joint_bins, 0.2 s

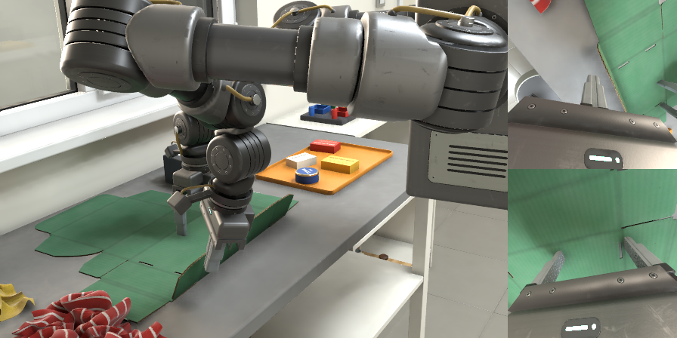R joints 89 -4 -122 56 -61 13 -21, 617 -54 15, 6 -1 -100, -7 -100 0, 109. L joints 100 24 -124 132 -64 -30 58, 436 189 70, 31 -3 -95, 67 -70 24, 0. Torso joints 777. Base. Camera -43 932 547, 44 -83 -34, -89 -45 -4

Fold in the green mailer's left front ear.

128 128 128 128 128 128 128 255 115 137 129 109 140 125 92 0 128 128 128 128
